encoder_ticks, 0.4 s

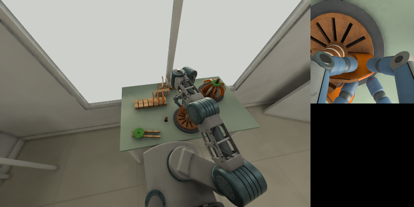R joints 125 -136 63 35 81 87 -53, 416 -138 105, -12 -8 -99, 96 -28 -9, 27, tips 0 -23 157, 23 0 157, 0 23 157, -22 0 157. Torso joints 581. Base. Camera 13 149 725, 59 -11 -80, -18 -98 0
3472,499,2765,2446,2966,3035,1440,27,0,-23,157,23,0,157,0,23,157,-22,0,157,581,0,0,2048

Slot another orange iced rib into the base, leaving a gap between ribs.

3361,556,2620,2594,2832,3031,1519,27,0,-23,157,22,0,157,0,23,157,-22,0,157,581,0,0,2048
